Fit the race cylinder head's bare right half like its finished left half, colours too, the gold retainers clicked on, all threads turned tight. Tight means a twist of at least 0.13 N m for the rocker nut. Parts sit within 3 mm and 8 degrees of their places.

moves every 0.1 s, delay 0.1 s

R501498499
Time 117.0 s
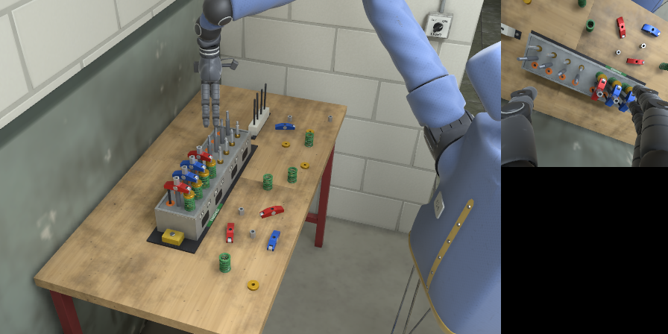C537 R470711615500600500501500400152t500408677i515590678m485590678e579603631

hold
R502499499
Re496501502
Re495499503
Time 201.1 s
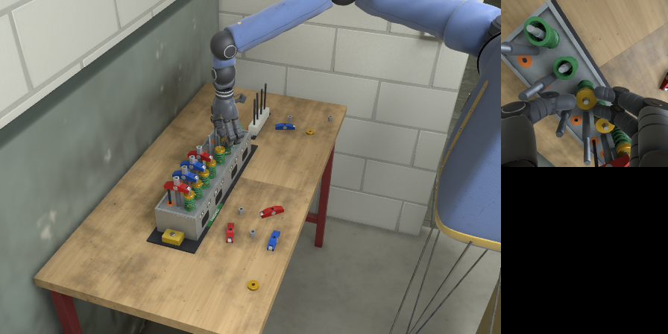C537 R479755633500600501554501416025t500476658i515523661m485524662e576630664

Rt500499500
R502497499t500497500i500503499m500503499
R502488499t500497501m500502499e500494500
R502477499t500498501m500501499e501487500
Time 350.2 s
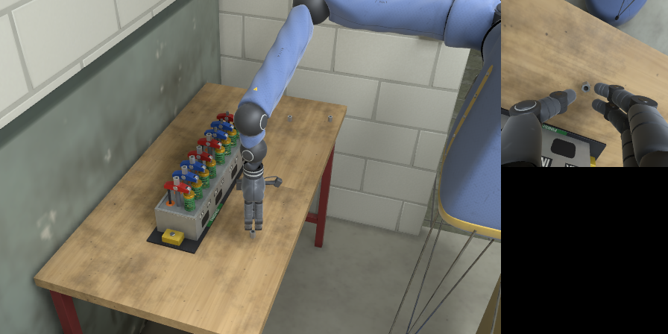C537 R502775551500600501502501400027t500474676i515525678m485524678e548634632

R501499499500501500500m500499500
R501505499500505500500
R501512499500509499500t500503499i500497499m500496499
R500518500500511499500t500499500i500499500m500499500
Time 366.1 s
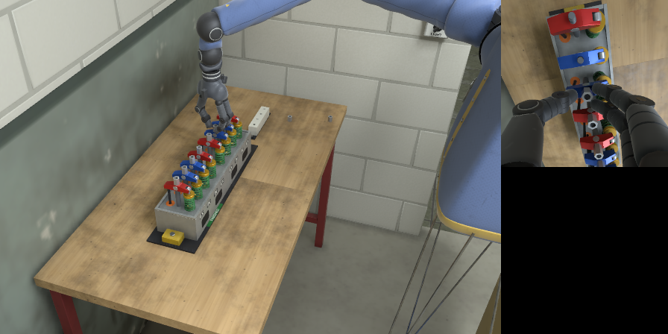C537 R469741635501600500583499445022t500477677i515522678m485522678e570618658

R501498498500480501500t500503500i500497500m500497500
R500498497500460501500t500505498i500497499m500497499
R500497496500453500500t500503500i500497500m500498500
R501497497500457500500t500504500i500496500m500496500
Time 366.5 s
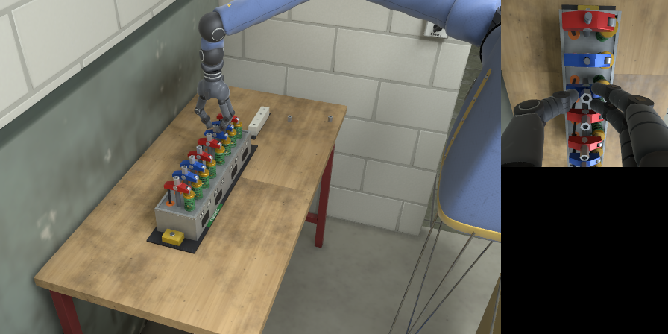C537 R469740636500600500596500471018t500480676i515520678m485520678e570615658

R501497498500473501500m500497501e496492494
Rt500504500i500496500m500496500
R502499499500499500500t500504500i500496500m500496500
Rt500499500i500496500m500495500
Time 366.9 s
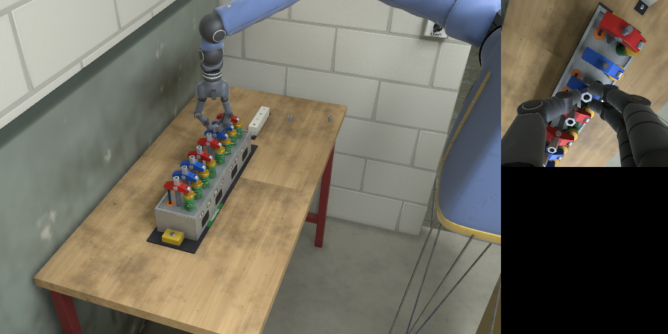C537 R469740635500600500599500513010t500483676i515516678m485517678e569611656

Rt500499500i500496500
R501499498500504500500i500496500m500495500
R501499499500522500500i500496500m500494500
R500499500501541500500i500501500m500494500
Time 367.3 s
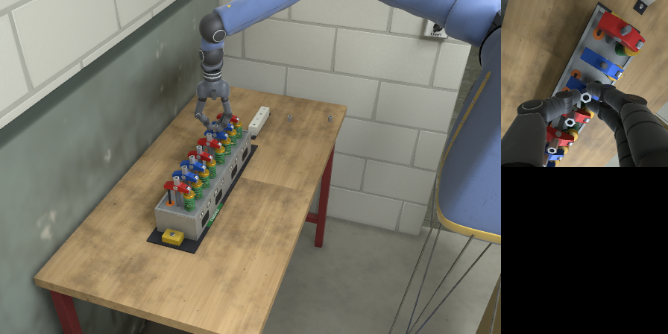C537 R470740635500600500599500510007t500483677i515512678m485513678e569611656

R500499500500550500500t500505498i500497499m500496498
R501499500500550500500t500514495i500491496m500489495e500518503
R501499501500550499500t500521490i500484493m500483491
R501498500500551499500t500521490i500484493m500482491
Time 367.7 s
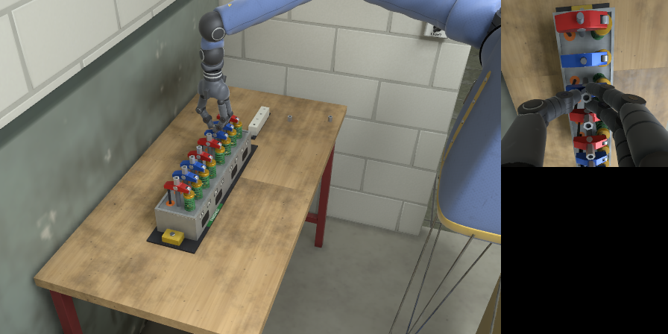C537 R470740636500600500584500446003t500484676i515510678m485511679e571618659

R502498499501550500500t500520490i500483492m500480490
R503498499501550500500m500481491
R502498500500550500500e501513501
R502498499500550500500i500484493
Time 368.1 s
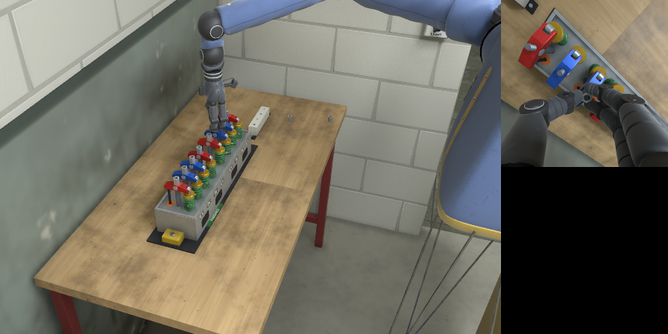C537 R470740636500600500524500403001t500486676i515509677m485510678e572625661

R502498499500550500500
R502498499500550500500
R502498499500549499500
R501498499500542499500e497510497
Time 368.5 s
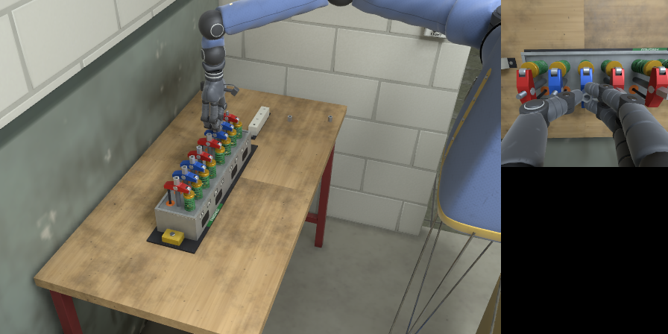C537 R471741636500600500452500412001t500486675i515509677m485510678e574630662

R501498499501524500500
hold
hold
R501498499500519500500
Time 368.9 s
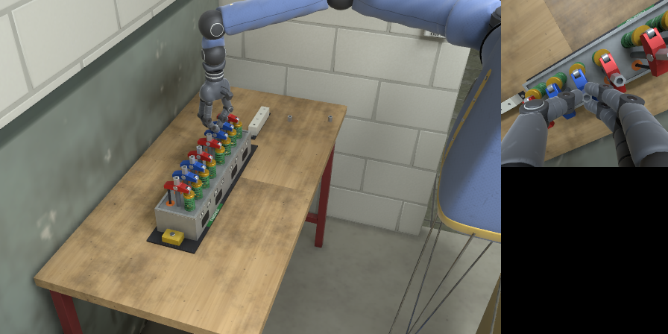C537 R471741636500600500421500438001t500486675i515509677m485510678e574633662

R502498499500538500500
R502498499500545499500
R502498498500546499500e498509497
R502498498500546500500
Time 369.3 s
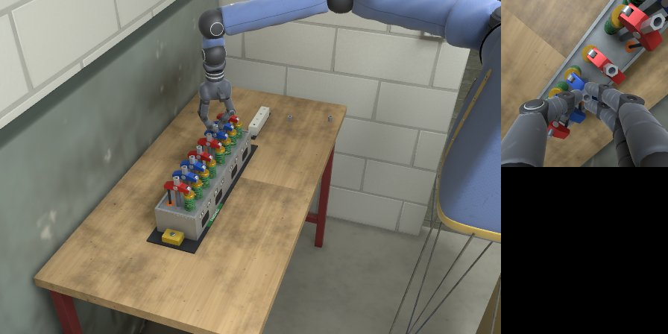C537 R471741635500600500402500479001t500486675i515509677m485510678e575636663

R502498498501543500500e497496498
R502498499500527499500
R501498499500511500500
hold
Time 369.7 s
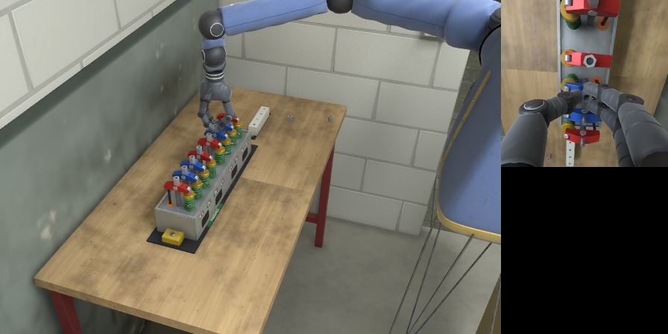C537 R471741635500600500406500535001t500486675i515508677m485511678e574636663

R502498500
Rt500516493i500489495m500484493
Rt500506497i500496498m500494497
Rt500499500i500501500m500501500
Rt500498500i500502500m500501500
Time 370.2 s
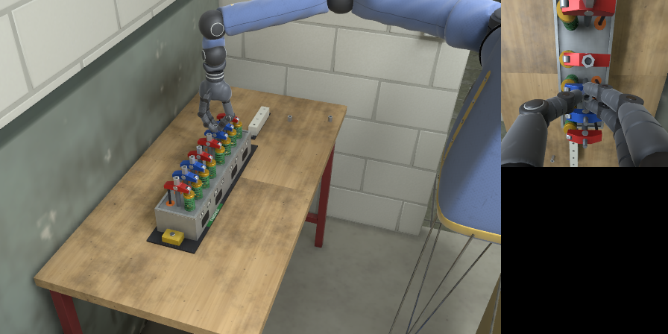C537 R471741635499600500407499537001t500486676i515508677m485512678e575636663

Rt500497500i500503500m500502500
Rt500497500i500505500m500503500
Rt500495500i500510500m500505499
Rt500497500i500512501m500505499
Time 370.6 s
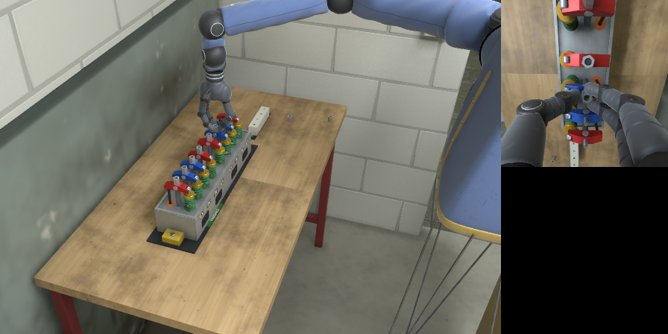C537 R471741635499600500407500537007t500482676i515509677m485516679e575636663

Rt500499500i500511501m500503499
Ri500508501m500501500
R501497498t500496500i500507500m500504500
R501490498500499500500t500494500i500504500m500505500
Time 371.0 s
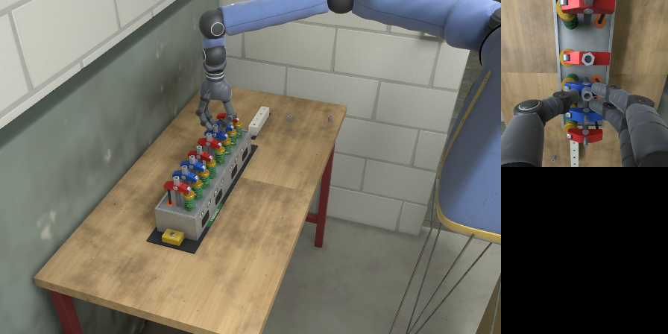C537 R472741635500600500407500538018t500480676i515522678m485520678e575636663

R502481499500498500500i500501500
R510477510500494500500
R520479524500489500500
R529490534500485500500e519437513
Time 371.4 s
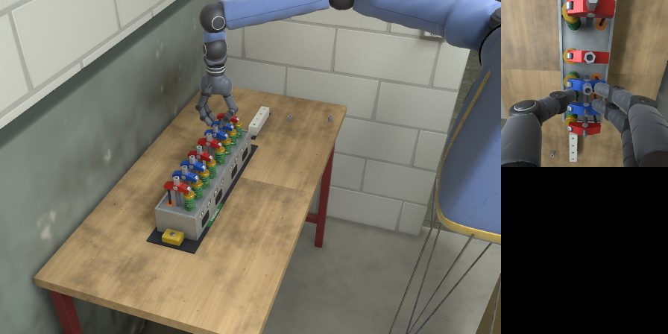C537 R473734637499600500406499533028t500474676i515525678m485524678e577633665

R532500539500481499500e519426511
R536506545500477500500e525448514
R540513547500475499500e532484520
R533509542500475500500e529498519
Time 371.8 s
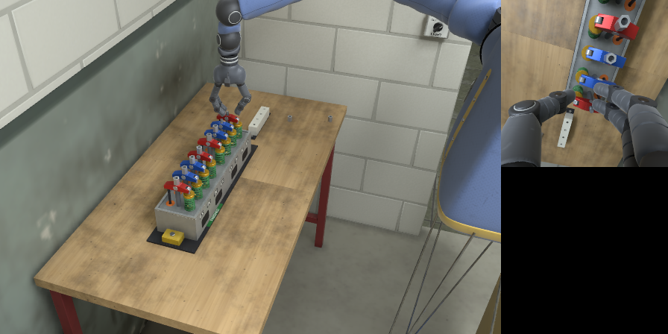C537 R486734653500600500400500508028t500474676i515525678m485524678e587613672

R530514539500474500500e524502516
R530515538500474500500e523503514
R530514536500473500500e523503513
R531515537501472500500
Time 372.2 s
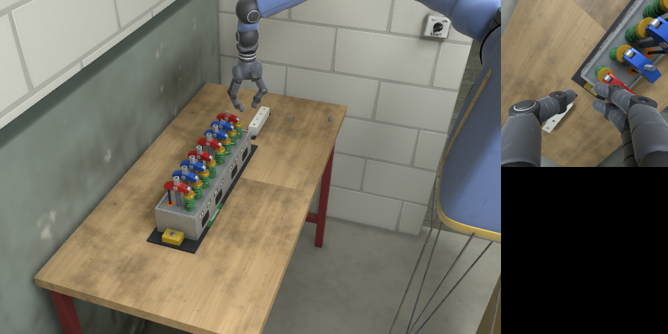C537 R499740671500600500405500470028t500474676i515525678m485524678e600611680

R530514537501471501500e525513514
R531517537500471500500e524517514
R530518538500472500500
R528518537501473500500e521516510
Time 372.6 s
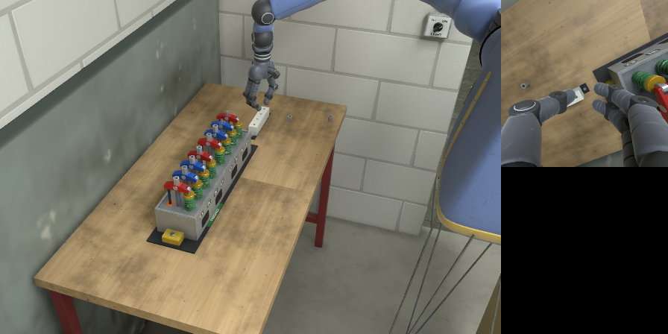C537 R513748687500600500426500432028t500474676i515525678m485524678e613615686

R530520536501473500500e521519509
R530519536500474500500e521519509
R529519536500475501500e520519508
R529521535501477501500
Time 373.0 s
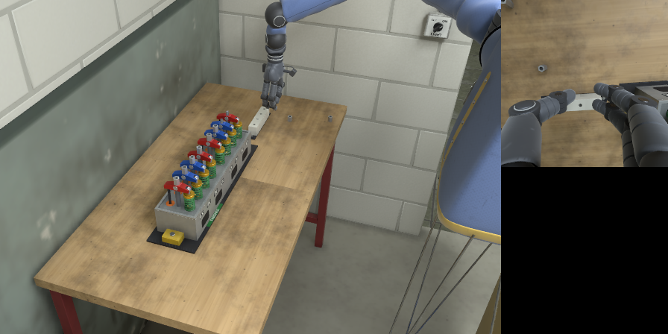C537 R526757704500600500459500409028t500474676i515525678m485524678e623621690

R529523535501479500500e513518505
R526522533501482500500e510521504
R524524530501484500500
R518520522501489501500
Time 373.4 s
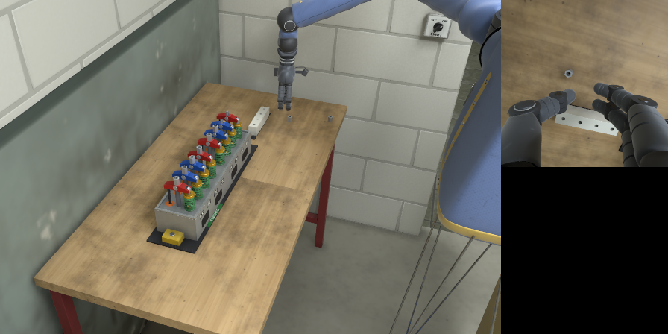C537 R538767719500600500490500400028t500474676i515525678m485524678e631628693

R512516511501493501500
R505507504
R502501500500499500500
hold
